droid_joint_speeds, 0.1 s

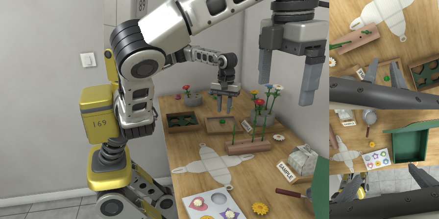R joints 1 141 6 70 139 -111 -9, 323 -461 1244, 0 0 -100, 0 -100 0, 110. L joints 103 16 -94 89 -74 89 -61, 431 14 962, -6 -3 -100, -73 68 2, 28. Torso joints 349. Base. Camera 26 -832 1418, 16 89 -43, 97 -21 -9

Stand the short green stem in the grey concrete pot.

[0.00, 0.00, 0.00, 0.00, 0.00, 0.00, 0.00, 0.00, 0.02, -0.80, -0.04, -0.74, -0.02, 0.08, 0.05, 0.75, 0.000, 0.000, 0.000, 0.00]
